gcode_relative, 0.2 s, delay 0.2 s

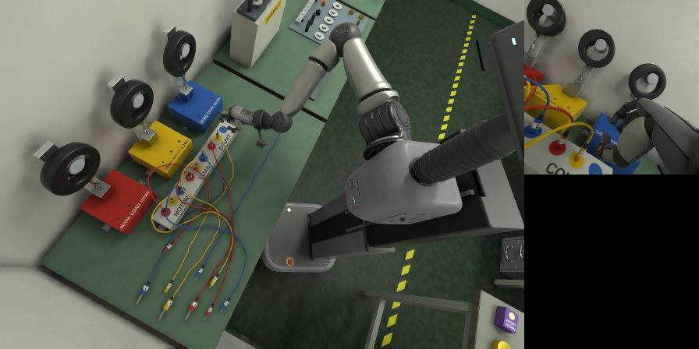R 484 -261 137, 58 7 -81, 74 -46 49, 10, tips 14 24 91, 15 55 91, 5 36 62, -9 33 55. Base. Camera 474 205 891, -15 -36 -92, -99 -2 17

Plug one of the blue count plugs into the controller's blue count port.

G91 G1 X-2.4 Y-10.0 Z-1.0 A5.8 B0.5 C-5.8 S10.0
